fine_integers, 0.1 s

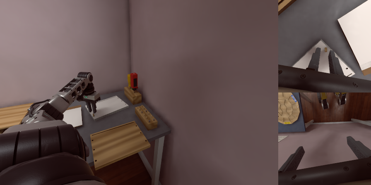R 311 -168 1297, 0 0 -100, 0 100 0, 110. L 226 717 826, 1 0 -100, -56 83 0, 22. Base. Head 53 27. Camera 95 73 1247, 54 71 -45, 80 -60 0
31127,-16785,129674,4,31385,13,11000,22564,71656,82588,-9173,29981,49,2202,0,0,0,9261,4677

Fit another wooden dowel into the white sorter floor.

31156,-16784,129681,6,31414,8,11000,22524,68897,85290,-9206,29993,3,2202,0,2,-1,9232,4688
